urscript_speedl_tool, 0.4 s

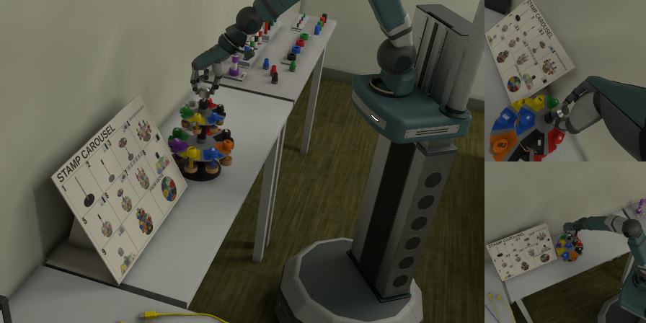R -39 796 1547, -1 100 0, -99 -1 -16, 15, tips 15 26 124, 15 67 125, 7 45 63. Base. Camera 1071, 5 55 83, 100 -9 0

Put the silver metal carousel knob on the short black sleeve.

speedl(in_tool([0.001, 0.000, 0.019, 0.00, 0.00, 0.00]), a=5)
rq_move(253)
set_thumb([0.000, 0.000, 0.000])
set_index([0.000, 0.000, 0.000])
set_middle([0.000, 0.000, 0.000])
set_base([0.000, 0.000, 0.000])
